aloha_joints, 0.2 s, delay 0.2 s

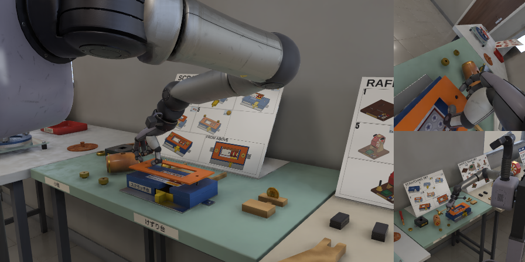R joints 75 40 83 100 -94 -42 -13, 460 13 54, -6 -1 -100, 33 94 -3, 21, tips 14 16 92, 14 60 92, 5 38 53, -8 37 47. Torso joints 761. Base. Camera -290 -397 315, 92 34 -20, 34 -94 -2
[1.310, 0.695, 1.451, 1.742, -1.644, -0.730, -0.218, 0.26, 0.014, 0.016, 0.092, 0.014, 0.060, 0.092, 0.005, 0.038, 0.053, -0.008, 0.037, 0.047, 0.761, 0.000, 0.000, 0.000]

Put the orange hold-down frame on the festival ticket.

[1.294, 0.684, 1.438, 1.718, -1.642, -0.713, -0.233, 0.07, 0.014, 0.033, 0.084, 0.017, 0.044, 0.085, 0.005, 0.038, 0.053, -0.008, 0.036, 0.047, 0.761, 0.000, 0.000, 0.000]
